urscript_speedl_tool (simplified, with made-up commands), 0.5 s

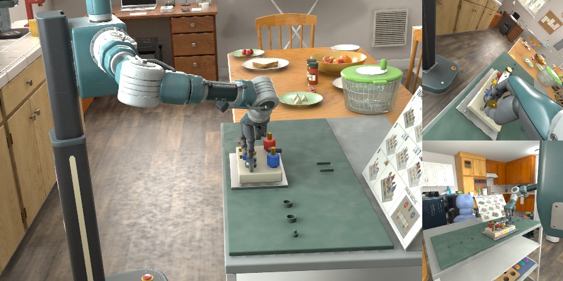R 74 632 1521, -1 100 -1, -15 0 99, 12, tips 17 33 124, 24 57 124, 6 64 125, -10 41 57, -22 41 51. Base. Camera 1548, -2 36 93, 100 5 0

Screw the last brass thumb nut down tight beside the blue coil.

speedl(in_tool([0.000, 0.003, 0.000, -0.01, 0.01, 1.64]), a=5)
rq_move(255)
set_thumb([0.001, 0.010, -0.006])
set_index([-0.002, -0.006, -0.001])
set_middle([0.001, -0.005, -0.001])
set_ring([-0.001, 0.002, -0.001])
set_little([0.000, 0.000, 0.000])
set_base([0.000, 0.001, 0.002])
